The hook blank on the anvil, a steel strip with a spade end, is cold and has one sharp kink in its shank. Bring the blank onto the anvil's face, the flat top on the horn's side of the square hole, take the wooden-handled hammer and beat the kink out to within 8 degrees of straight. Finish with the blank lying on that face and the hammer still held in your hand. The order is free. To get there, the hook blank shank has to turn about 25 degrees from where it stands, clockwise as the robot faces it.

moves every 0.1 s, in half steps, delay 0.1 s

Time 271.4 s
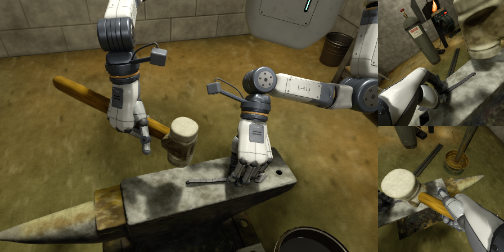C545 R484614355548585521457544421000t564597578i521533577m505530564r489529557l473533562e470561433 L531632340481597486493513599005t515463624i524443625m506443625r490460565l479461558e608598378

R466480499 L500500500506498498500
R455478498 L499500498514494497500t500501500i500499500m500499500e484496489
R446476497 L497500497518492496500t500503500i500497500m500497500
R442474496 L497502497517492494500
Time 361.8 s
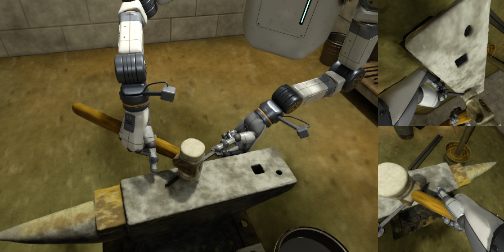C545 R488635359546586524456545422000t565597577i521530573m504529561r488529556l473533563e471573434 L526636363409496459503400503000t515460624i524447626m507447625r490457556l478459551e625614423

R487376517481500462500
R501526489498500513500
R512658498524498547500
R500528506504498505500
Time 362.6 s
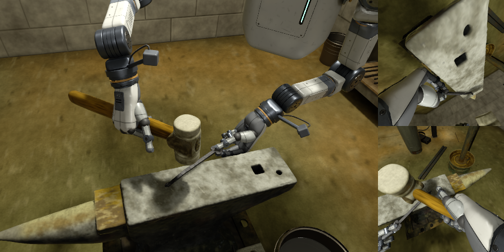C545 R487632360547585523457546422000t565596578i521533576m505530563r489529556l473532562e470572436 L526635363409495458504400504000t515459624i524445626m507446626r490457556l478459551e626614423

R495440504487500479500
R482354523478500455500 Lt502482493
R496466495492500494500
R512648492522498547500e536536426
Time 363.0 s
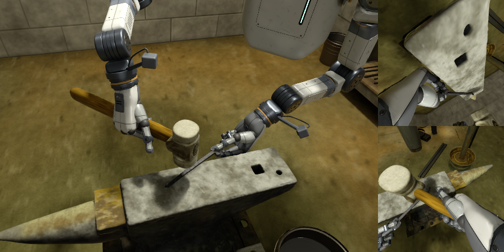C545 R487621360556581517460544419000t565596578i521532575m505530562r489529556l473533562e468570439 L526635363409495458504400504000t515460624i524447626m507447625r490457556l478459551e625614422

R506610506518498528500e519522456
R491398510481496468500
R467322528476500453500
R450358515485500488500
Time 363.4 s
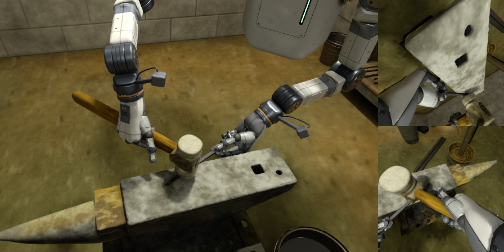C545 R485618362560579517463546419000t564596578i522534577m505531563r489529557l473532562e467568442 L526636363409495459503400504000t514460624i524447626m507447625r490457556l478459551e626614423

R444454527506498519500
R461504522510498516500
R490490501496500501500
hold
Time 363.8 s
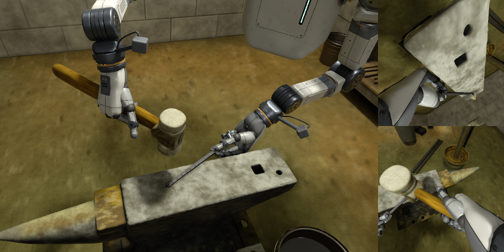C545 R478614366550583523458547422000t564596578i521534577m505531563r489529557l473532562e466564442 L526636363409495459503400504000t515460624i524447626m507447625r490457556l478459551e625614423

R501488496
R497488497
hold
R499488498492500494500 L501492502500500494500
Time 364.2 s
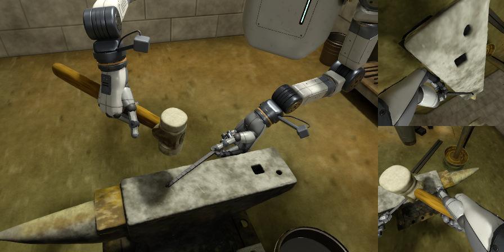C545 R478613366550584523458546422000t564596578i521534577m505531563r489529557l473532562e466564442 L526636363409495459503400504000t515460624i524447626m507447625r490457556l478459551e625614423

L500484500499498484500
L498476501496498476500
L498472501492500469500e466508488
L500472500487500468500e475508468
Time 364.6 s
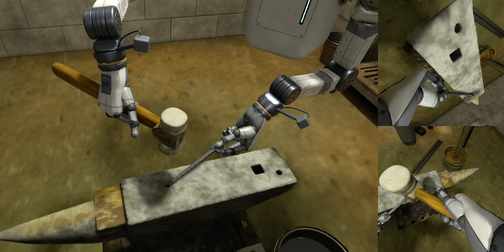C545 R477614366550584523458546422000t564596578i521534577m505531563r489529557l473532562e466564442 L526632363410510458486401507000t515460624i524447626m507447625r490457556l478459551e619615423

L500476500485500469500t504482493m498509496e479508463
L503480501483500470500e481504462
L505484503482502470500e483502463
L507486502480504471500e485500467
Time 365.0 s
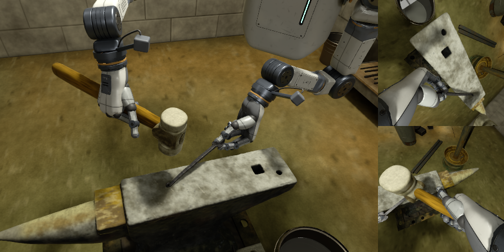C545 R478613366550584523458546422000t564596578i521534577m505531563r489529557l473532562e466564442 L526628363414525456464409519000t515460624i524447626m505447625r490457556l478459551e615616415

L505486503480504471500e482500472
L505490503478502472500e483500482
L506494504476504474500
L506498504476504474500
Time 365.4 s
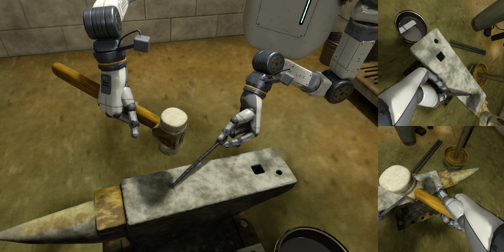C545 R477614366550584523458546422000t564596578i521534577m505531563r489529557l473532562e466564442 L528626363419535454446423535000t515460624i524447626m505447625r490457556l478459551e612616410

L506498504475504475500
L506498504475504475500e491500505
L506498504477504476500
L506498506476504474500
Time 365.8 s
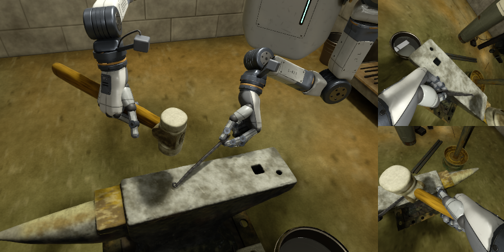C545 R477614366550584523458546422000t564596578i521534577m505531563r489529557l473532562e466564442 L529627364425541449435443549000t515460624i524447626m505447625r490457556l478459551e610616410

L506496504475504475500
L506498504476504474500
L506498504476504474500e493500485
L504498505476504474500
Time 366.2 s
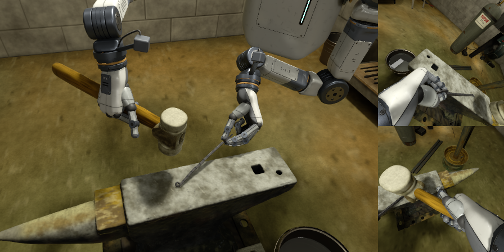C545 R477614366550584523458546422000t564596578i521534577m505531563r489529557l473532562e466564442 L530626365432545443427467560000t515460624i524447626m505447625r490457556l478459551e609616409

L506500504476504474500
L506502504475504477500t503482492
L506506504473506477500
L506506504473504477500e504500511
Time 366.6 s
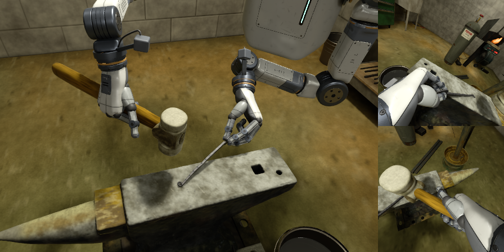C545 R478614366550584523458546422000t564596578i521534577m505531563r489529557l473532562e466564442 L532627365438546436426493567000t515460624i524447626m505447625r490457556l478459551e608616407

L506506504473504477500
L504508505471504478500
L506508504471502478500
L506508504472502480500
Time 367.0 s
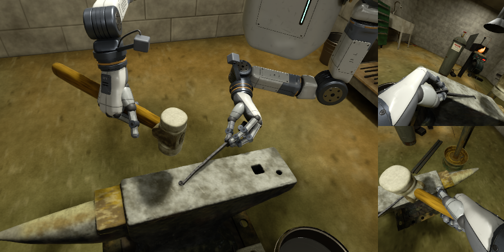C545 R477614366550584523458546422000t564596578i521534577m505531563r489529557l473532562e466564442 L533629366444541428428520567000t515460623i524447626m505447625r490457556l478459551e608616408

L506508504472502480500
L506510504473502477500
L504508505473500477500
L506508504473500477500e494500513
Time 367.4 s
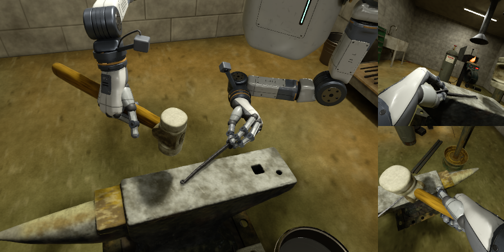C545 R477614366550584523458546422000t564596578i521534577m505531563r489529557l473532562e466564442 L534630366450534421434545561000t515459623i524447626m505447626r490457556l478459551e607616407

L506508504473500477500e496500514
L506506504475500475500
L505504503475500475500
L505504503476500474500t502482493
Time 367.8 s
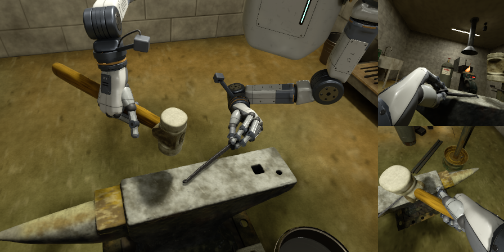C545 R477614366550584523458546422000t564596578i521534577m505531563r489529557l473532562e466564442 L535632366455526415445567550000t515459623i524447626m505446626r490457556l478459551e606616408

L506504504476498474500
L506504504476498474500
L505502503478498474500
L504504501478498472500
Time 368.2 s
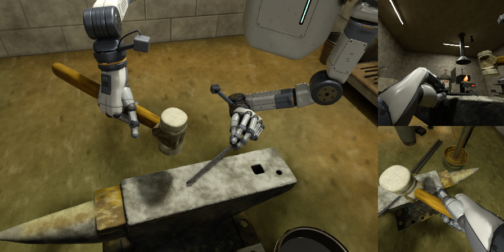C545 R477614366550584523458546422000t564596578i521534577m505531563r489529557l473532562e466564442 L537632367461519410459584535000t514460624i524447626m505447626r490457556l478459551e605616407

L502504499478500472500
L502504499478500472500
L504504499476498474500
L503506497476498474500
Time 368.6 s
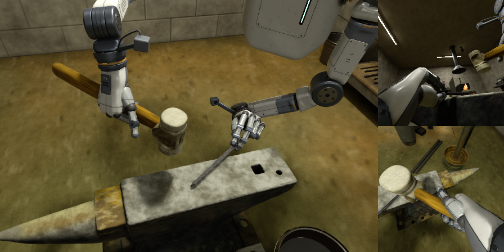C545 R478614366550584523458546422000t564596578i521534577m505531563r489529557l473532562e466564442 L537633366465510407478596519000t514460624i524447626m505447626r490457556l478459551e605616405

L501506497476498474500
L501506497480498477500
L499506498483498482500m500509495
L500504500490500489500
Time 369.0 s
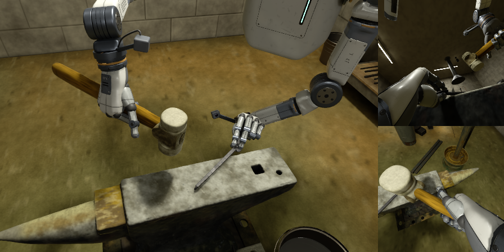C545 R477614366550584523458546422000t564596578i521534577m505531563r489529557l473532562e466564442 L537634366467501406494600503000t514460624i524447626m505447626r490457556l478459551e603615404

hold
hold
hold
R557488500486500484500
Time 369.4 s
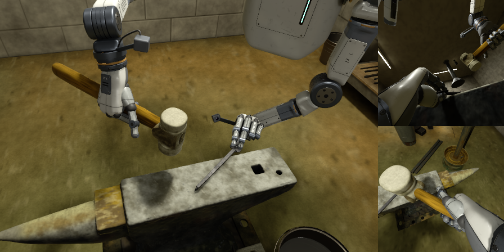C545 R477614366550584523458546422000t564596578i521534577m505531563r489529557l473532562e466564442 L537634366467500406496600501000t514460624i524447626m506447625r490457556l478459551e603615403

R612484500480498473500
R642482501479496469500
R625500500483498476500e506516498
R580596498504500511500
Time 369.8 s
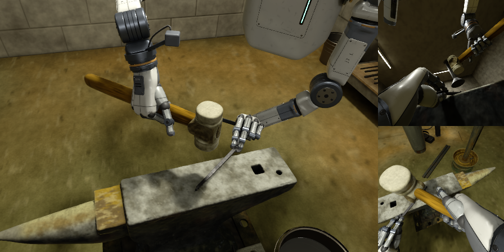C545 R503613365561577517466546418000t564596578i521534577m505531563r489529557l473532562e466568444 L537634366467500406496600501000t514460624i524447626m506447625r490457556l478459551e603615403

R531698498524502553500
R503638503517502539500
R496438506485498480500
R486352522477498451500
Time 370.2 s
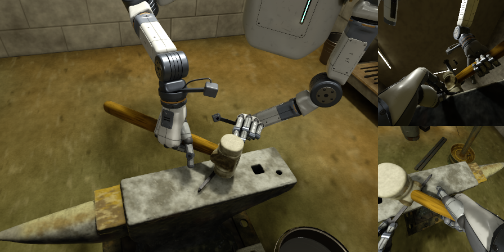C545 R507631366550584523459546422000t564596578i521533576m505530563r488529556l473533562e470573439 L538634366467500406496600501000t514460624i524447625m506447625r490457556l478459551e603615403

R497450497489500487500e491482505
R511632494519498542500e539536421
R505646509
R494442506487498481500
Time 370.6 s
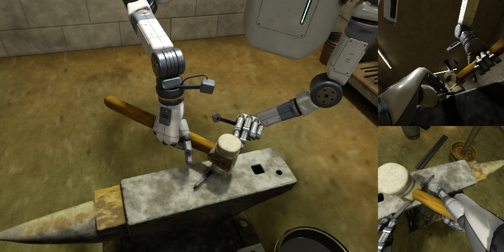C545 R508636363545586523456544422000t566596577i521530573m504529561r488529556l473533563e472574435 L538634366467500406496600501000t514460624i523448625m506447625r490457556l478459551e603615403

R480346523477500451500 L500500500
R495434497488500483500
R512614492515498539500
R510670505529500547500e545548419
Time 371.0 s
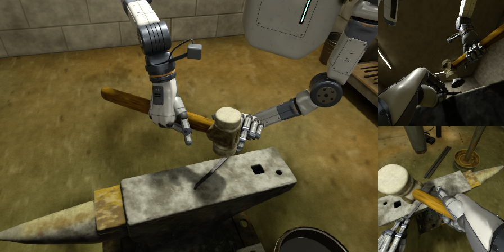C545 R507632365548585524458546422000t564596578i521533576m505530563r489529556l473532562e470574437 L538634366467500406496600501000t514460624i523448625m506447625r490457556l478459551e603615403

R496484501494500494500 L499500498
R479356526480498452500
R439334500477500457500
R388398475488498489500 L501498502
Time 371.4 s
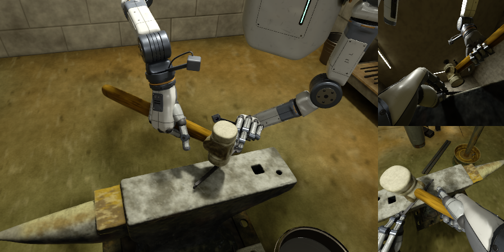C545 R503614365561577516466544417000t565596579i521533576m505530563r489529557l473532562e466568444 L538634366467500406496600501000t514460624i524447625m506447625r490457556l478459551e603615403

R341484473507500515500
R337504468509502520500 L498500501
R398492480503500514500 Lt504482493
R462490494497500503500
